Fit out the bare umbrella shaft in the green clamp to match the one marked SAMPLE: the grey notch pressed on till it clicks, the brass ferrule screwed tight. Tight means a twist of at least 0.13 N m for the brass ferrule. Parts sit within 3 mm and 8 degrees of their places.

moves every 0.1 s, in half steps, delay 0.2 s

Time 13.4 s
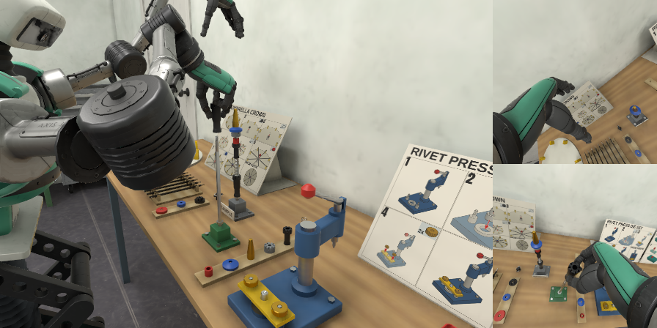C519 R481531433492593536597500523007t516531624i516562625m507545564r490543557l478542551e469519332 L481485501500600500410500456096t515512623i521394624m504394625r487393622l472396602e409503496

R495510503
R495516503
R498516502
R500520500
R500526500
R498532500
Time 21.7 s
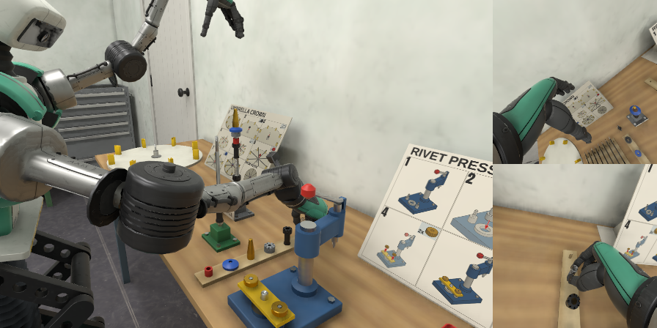C519 R536605434491593536597500523002t515534625i516558626m506544571r490540563l479539557e470545340 L481485501500600500410500456096t515512623i521394624m504394625r487393622l472396602e409503496

R500490500i502491497m500500497r500500497l500500498
R500474500
R500458500m500500497r500501498l500500498
R498446500
R488434500m500501497l500501499
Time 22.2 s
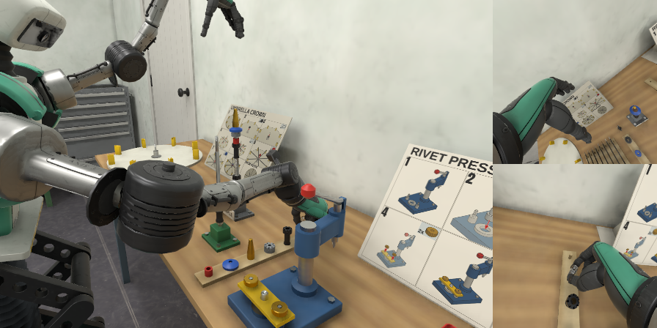C519 R536603434491593537597500523002t515534624i516559626m506544567r490540559l479540553e470544340 L481485501500600500410500456096t515512623i521394624m504394625r487393622l472396602e409503496

R469418501t501509498r499501499
R451412502
R439408502
R435408504
R433410503
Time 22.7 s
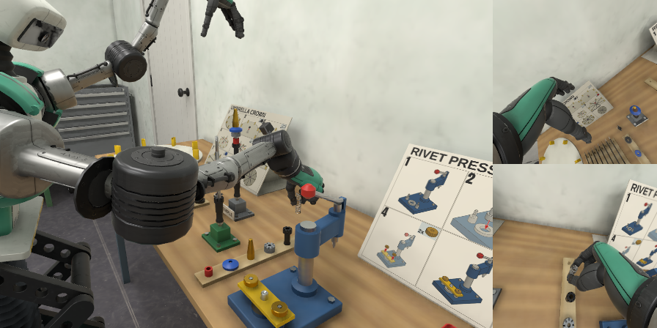C519 R530585434492593537597500522003t515534625i517559626m506545563r490541557l478541552e470538335 L481485501500600500410500456096t515512623i521394624m504394625r487393622l472396602e409503496

R433410503
R433410503t501509497r500501499e496462487
R433408503
R433408503
R433410501
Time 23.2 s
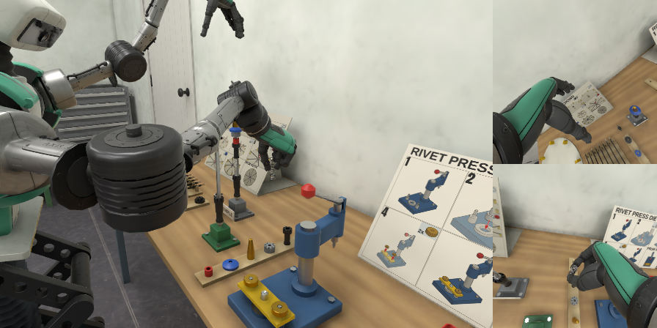C519 R513561434492593537597499522003t515534625i517559626m506545563r490542557l478541552e469529329 L481485501500600500410500456096t515512623i521394624m504394625r487393622l472396602e409503496

R433408503
R433416503
R435430504
R435452504
R435476504
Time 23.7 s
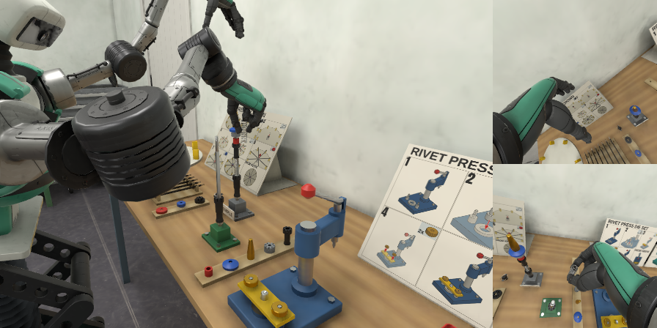C519 R495538434492593537597500523003t515534624i517559626m506545563r490542557l478541552e469521329 L481485501500600500410500456096t515512623i521394624m504394625r487393622l472396602e409503497

R445496501
R467510501
R486514500
hold
hold
